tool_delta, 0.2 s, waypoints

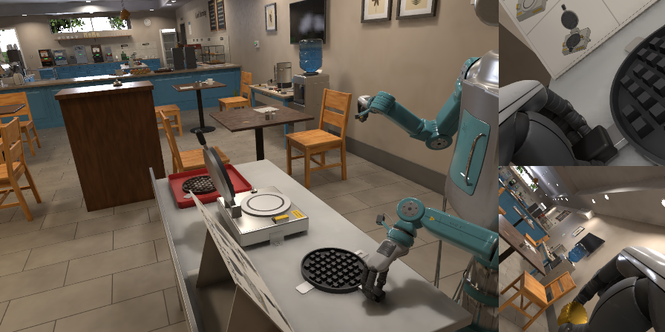R 455 346 1432, 7 78 62, -8 -61 78, 13, tips 16 27 124, 16 65 126, 7 45 63. L 281 631 709, -10 99 -8, 78 13 61, 27, tips 15 -24 124, 20 -66 125, 4 -67 125. Base. Camera 652, -2 35 93, 100 6 0

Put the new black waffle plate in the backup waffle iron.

R500500500500500500487t501516495i501484494m500500500 L500500500500500500504t500503500i500497500m500497500
